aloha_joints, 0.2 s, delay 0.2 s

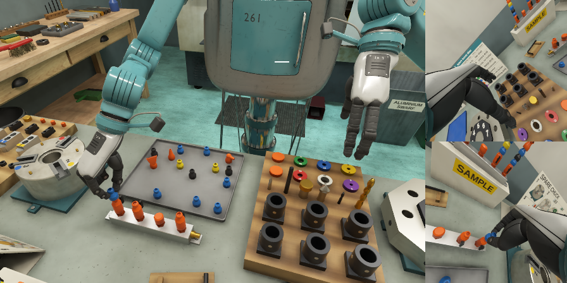R joints 36 23 -31 86 7 -80 49, 569 -257 112, 0 0 -100, 92 -38 0, 1, tips 15 35 124, 16 58 126, 7 45 63. L joints 39 40 -37 134 31 -105 53, 417 193 248, 0 0 -100, -100 0 0, 96, tips 15 12 123, 21 -106 124, 4 -106 125. Torso joints 431. Base. Camera 844 64 533, -74 -23 -63, -28 96 -2
[0.681, 0.691, -0.640, 2.341, 0.547, -1.830, 0.928, 1.00, 0.015, 0.012, 0.123, 0.021, -0.106, 0.124, 0.004, -0.106, 0.125, 0.633, 0.395, -0.535, 1.504, 0.129, -1.401, 0.850, 0.02, 0.015, 0.035, 0.124, 0.016, 0.058, 0.126, 0.007, 0.045, 0.063, 0.431, 0.000, 0.000, 0.000]

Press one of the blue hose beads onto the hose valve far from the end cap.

[0.685, 0.686, -0.643, 2.332, 0.546, -1.829, 0.925, 1.00, 0.015, 0.012, 0.123, 0.021, -0.106, 0.124, 0.004, -0.106, 0.125, 0.602, 0.390, -0.552, 1.447, 0.110, -1.321, 0.870, 0.01, 0.016, 0.050, 0.119, 0.018, 0.043, 0.120, 0.007, 0.045, 0.063, 0.431, 0.000, 0.000, 0.000]
